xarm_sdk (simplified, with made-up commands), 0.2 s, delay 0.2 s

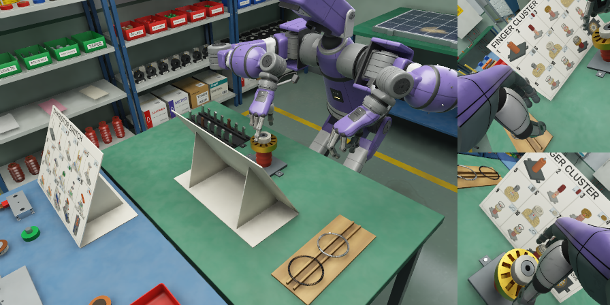R 461 6 151, 0 -1 -100, 94 34 0, 71, tips 15 -12 123, 16 105 124, 6 44 74, -10 40 66. L 440 305 204, 1 0 -100, -90 43 -1, 33, tips 15 -22 124, 24 -71 125, 6 -71 125, -10 -40 66. Base. Camera 1175 740 794, -49 -65 -58, -76 64 -7
right.set_servo_cartesian([460.7, 6.3, 151.0, 180.0, 0.7, 109.6])
right.set_gripper_position(632)
right.move_thumb(15.4, -11.7, 123.2)
right.move_index(15.6, 105.4, 123.6)
right.move_middle(5.7, 43.9, 74.3)
right.move_ring(-10.4, 40.2, 66.2)
left.set_servo_cartesian([439.5, 305.0, 203.6, -179.7, 0.1, -115.2])
left.set_gripper_position(297)
left.move_thumb(15.1, -22.4, 124.2)
left.move_index(23.9, -70.8, 125.5)
left.move_middle(5.8, -71.1, 124.8)
left.move_ring(-10.2, -39.8, 66.1)
base.move(0.0, 0.0, 0.0)

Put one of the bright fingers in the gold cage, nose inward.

right.set_servo_cartesian([461.8, -17.8, 159.1, 180.0, 0.8, 113.5])
right.set_gripper_position(445)
right.move_thumb(14.5, 1.5, 124.2)
right.move_index(14.6, 85.5, 125.2)
right.move_middle(5.7, 43.9, 74.2)
right.move_ring(-10.4, 40.2, 66.3)
left.set_gripper_position(298)
left.move_thumb(15.0, -22.5, 124.2)
left.move_index(23.9, -71.3, 125.5)
left.move_middle(5.9, -71.5, 124.9)
left.move_ring(-10.3, -39.8, 66.2)
